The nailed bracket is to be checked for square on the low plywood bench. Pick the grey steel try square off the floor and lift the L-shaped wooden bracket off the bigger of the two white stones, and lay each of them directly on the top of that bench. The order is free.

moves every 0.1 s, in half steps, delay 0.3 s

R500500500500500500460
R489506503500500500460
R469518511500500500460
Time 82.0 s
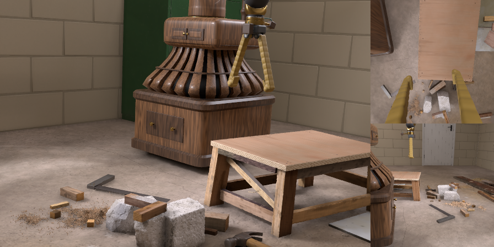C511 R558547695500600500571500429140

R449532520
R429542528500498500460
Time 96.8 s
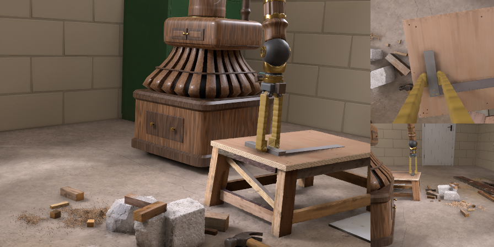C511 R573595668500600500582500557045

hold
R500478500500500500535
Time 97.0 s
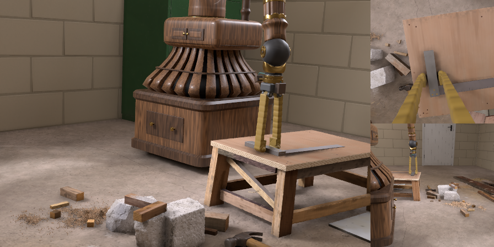C511 R573595668500600500582500557046

R498454499
R487432491
R472422485
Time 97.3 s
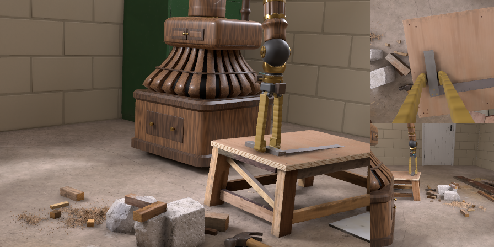C511 R573591668500600500582500557046

R452424470500498500500
R435438461500496500500
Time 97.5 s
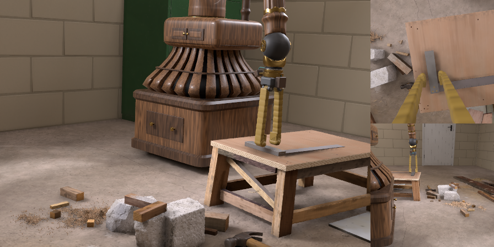C511 R572586668500600500582500557047

R420458454502494501500
R415472451502492501500
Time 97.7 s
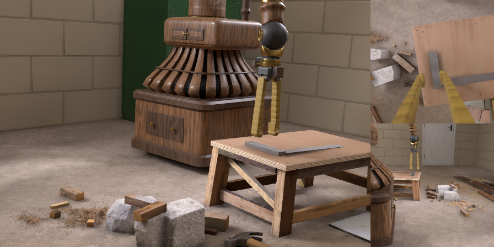C511 R565576663500600499582500558067

R412488449502490501500
R412496447500490500500
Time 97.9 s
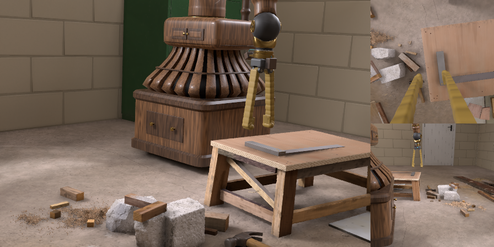C511 R559572659500600500581500559080

R412504447499490502500
R411508446499490502500
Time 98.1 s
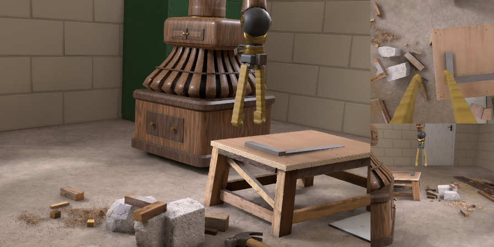C511 R547571652501600501578499563081

R411512446499490502500
R412514449499490502500
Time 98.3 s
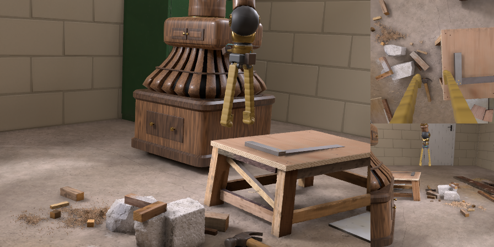C511 R539571648501600501576499565081

R413516450497490501500
R412520449497490501500
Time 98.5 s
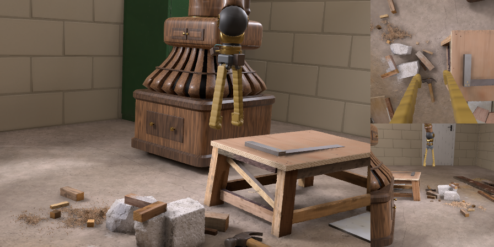C511 R529572642501600501574499568081

R413526450499490502500
R416528449497490501500
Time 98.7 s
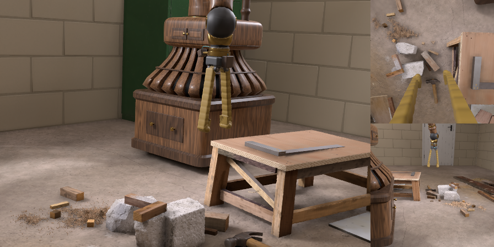C511 R518575635501600501570499571081

R415536451497490501500
R417540452496490503500
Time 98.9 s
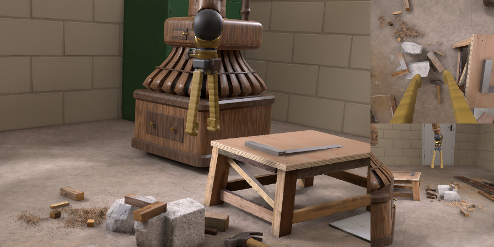C511 R510577631501600501568498573081

R420548454496490503500
R425552454497492501500
